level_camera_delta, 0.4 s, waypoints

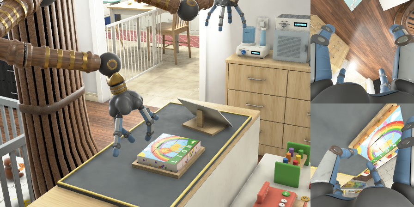R -83 679 1376, 32 94 -10, 83 -32 -46, 47, tips 0 -33 179, 140 0 163, 0 34 179, -146 0 158. L 384 511 2455, 0 100 0, -39 0 -92, 195, tips 0 110 179, 110 0 179, 0 -110 179, -110 0 179. Base. Camera 801, -1 37 93, 100 4 0

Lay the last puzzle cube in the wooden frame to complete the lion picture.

R425435543506498523499t500501500i506500494m500500500r501500501 L500500500500500500500 B500500500
